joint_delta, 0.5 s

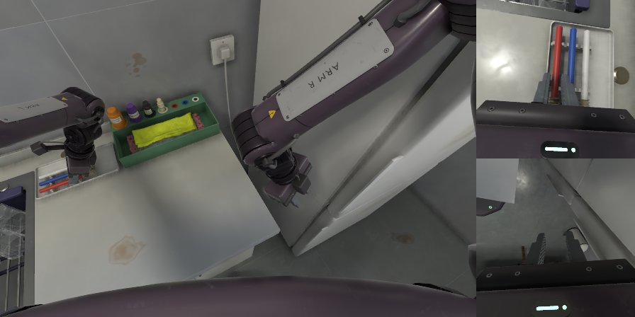R joints 121 3 -139 116 -64 20 -41, 363 -171 128, -8 -47 -88, 75 -61 26, 32. L joints 84 38 -123 57 -79 -11 49, 503 497 36, -18 55 -82, 91 40 7, 17. Torso joints 759. Base. Camera 128 -1 658, 56 -3 -83, -5 -100 0

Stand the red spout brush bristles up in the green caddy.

L491501498491512500493500 B500500500
